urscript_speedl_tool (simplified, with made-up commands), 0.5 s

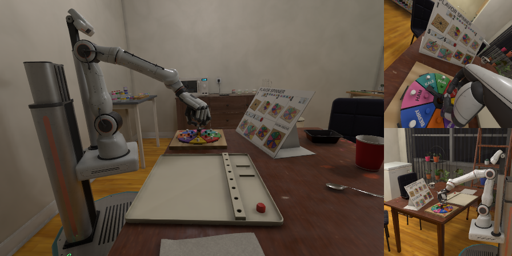R 23 258 964, 0 100 0, 94 0 -35, 2, tips 24 50 154, 26 82 156, 9 64 89, -14 60 80, -31 60 72. Base. Camera 336, -1 26 96, 100 4 0

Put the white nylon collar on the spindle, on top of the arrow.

speedl(in_tool([0.001, 0.001, 0.009, 0.00, 0.00, 0.00]), a=5)
rq_move(255)
set_thumb([0.000, 0.000, 0.000])
set_index([0.000, 0.000, 0.000])
set_middle([0.000, 0.000, 0.000])
set_ring([0.000, 0.000, 0.000])
set_little([0.000, 0.000, 0.000])
set_base([0.000, 0.000, 0.000])
